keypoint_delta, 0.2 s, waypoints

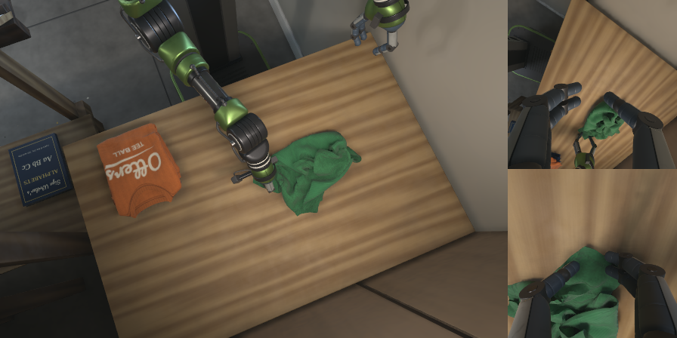R 18 955 170, 0 100 0, -50 0 86, 36, tips 0 -27 145, 12 26 146, -12 26 146. L 286 736 464, 2 100 -5, 73 -5 -69, 32, tips 0 25 146, 12 -24 147, -12 -24 146. Base. Camera 973, 0 98 19, 100 0 0

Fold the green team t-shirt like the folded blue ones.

R500503500497499505502499496t500504500i500496500m500496500 L500500499503500498497500504t500500500i500500500m500500500 B500500500
